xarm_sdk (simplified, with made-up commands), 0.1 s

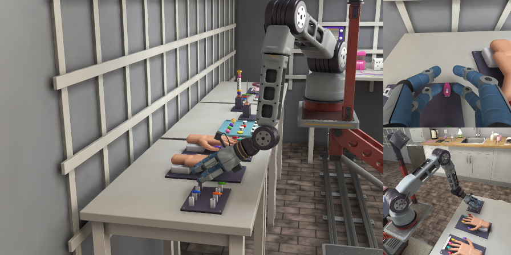R 638 467 67, 85 -2 -53, -2 -100 1, 20, tips 18 -18 146, 18 18 146, -18 18 146, -18 -18 146. Camera 324 1876 606, 23 -94 -26, -97 -23 -2
arm.set_servo_cartesian([638.3, 467.1, 66.9, 179.3, -58.1, -0.4])
arm.set_gripper_position(133)
arm.move_thumb(18.3, -17.8, 146.3)
arm.move_index(18.4, 18.0, 146.3)
arm.move_middle(-18.4, 17.9, 146.5)
arm.move_ring(-18.4, -18.1, 146.3)

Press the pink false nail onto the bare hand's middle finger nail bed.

arm.set_servo_cartesian([636.0, 467.9, 66.2, 179.3, -65.5, -0.9])
arm.set_gripper_position(134)
arm.move_thumb(18.3, -17.9, 146.3)
arm.move_index(18.4, 17.4, 145.9)
arm.move_middle(-18.4, 17.8, 146.3)
arm.move_ring(-18.4, -17.6, 146.3)
